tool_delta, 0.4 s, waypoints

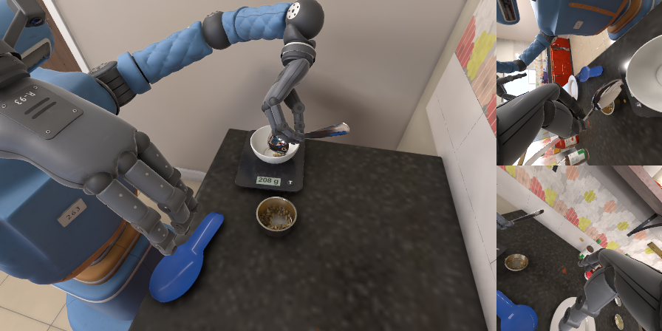R -132 221 164, 0 100 0, 94 0 -34, 96, tips 17 -13 122, 29 106 124, 6 107 125, -18 107 121. L 72 360 404, 38 73 -56, 88 -8 48, 0, tips 17 -40 123, 24 -52 124, 6 -53 124, -13 -52 120. Camera 549, -5 74 68, 100 6 0

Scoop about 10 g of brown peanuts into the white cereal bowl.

R500500500500500500500 L472477517459487481501t504471486i498519490m500507497r500503499
